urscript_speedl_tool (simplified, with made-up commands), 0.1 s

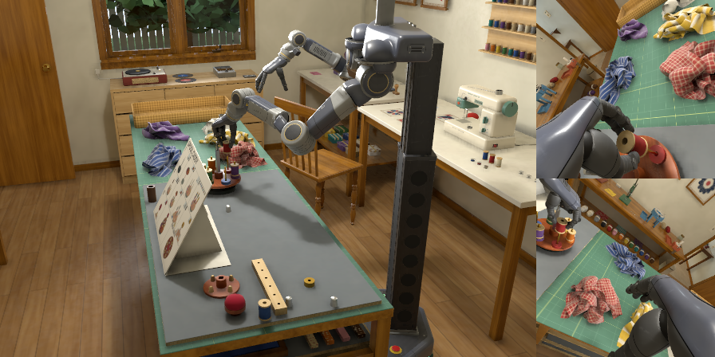R 11 523 2206, 0 100 0, -98 0 -19, 96, tips 15 -12 123, 21 106 124, 4 106 125, -13 107 122, -28 104 102. L -171 663 1904, -2 100 2, 72 3 -70, 25, tips 15 -26 124, 24 -65 125, 6 -66 125, -10 -42 56, -22 -42 51. Base. Camera 841, -1 39 92, 100 2 0

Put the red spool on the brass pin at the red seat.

right: speedl(in_tool([0.000, 0.000, 0.000, 0.00, 0.00, 0.00]), a=5)
right: rq_move(0)
right: set_thumb([0.000, 0.000, 0.000])
right: set_index([0.000, 0.000, 0.000])
right: set_middle([0.000, 0.000, 0.000])
right: set_ring([0.000, 0.000, 0.000])
right: set_little([0.000, 0.000, 0.000])
left: speedl(in_tool([0.001, 0.004, 0.043, 0.00, 0.00, 0.00]), a=5)
left: rq_move(229)
left: set_thumb([0.000, 0.000, 0.000])
left: set_index([0.000, 0.000, 0.000])
left: set_middle([0.000, 0.000, 0.000])
left: set_ring([0.000, 0.000, 0.000])
left: set_little([0.000, 0.000, 0.000])
set_base([0.000, 0.000, 0.00])
